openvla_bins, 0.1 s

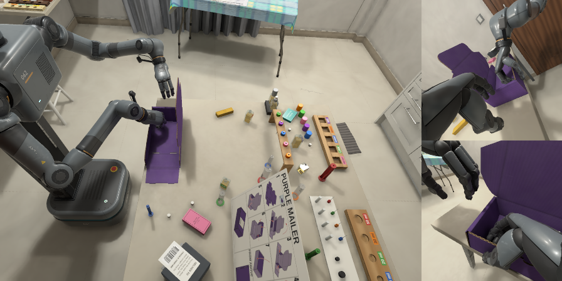R -276 -99 1196, -22 20 95, 97 4 22, 26, tips 17 24 124, 25 65 124, 6 67 125, -14 59 120. L -232 -241 1212, 11 75 65, -34 -59 73, 53, tips 17 -12 123, 27 -81 125, 6 -82 124, -16 -82 121. Base. Camera 941, 6 -60 -80

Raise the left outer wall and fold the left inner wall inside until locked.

128 128 128 128 128 128 67 128 128 128 128 128 128 128 128 128 128 128 128 129 130 124 144 146 129 138 128 126 128 128 128 128 128 128 128 128 130 128 128 128 128
